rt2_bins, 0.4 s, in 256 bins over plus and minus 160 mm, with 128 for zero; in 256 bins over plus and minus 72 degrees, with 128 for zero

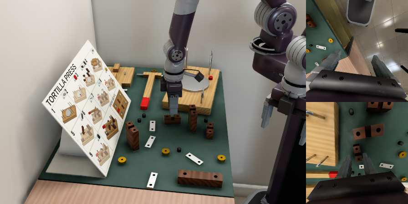R 323 -388 927, -1 0 -100, 69 73 -1, 35. L 351 14 1056, 0 0 -100, 0 100 0, 94. Base. Camera 1078 224 1602, -60 -57 -56, -68 73 -1

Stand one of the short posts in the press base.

0 129 128 127 128 128 128 160 128 128 128 128 128 128 0 128 128 128
